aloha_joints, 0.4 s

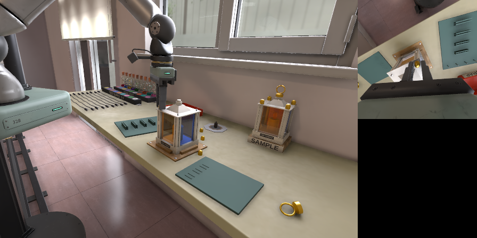R joints -58 42 -50 107 41 51 130, 507 172 887, 0 0 -100, -60 80 0, 20. Torso joints 498. Base. Camera 715 -400 1052, -23 91 -33, 96 26 5
[-1.004, 0.734, -0.875, 1.868, 0.721, 0.892, 2.269, 0.18, 0.498, 0.000, 0.000, 0.000]

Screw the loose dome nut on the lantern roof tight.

[-0.878, 0.652, -0.688, 1.868, 0.552, 0.821, 1.534, 0.18, 0.498, 0.000, 0.000, 0.000]
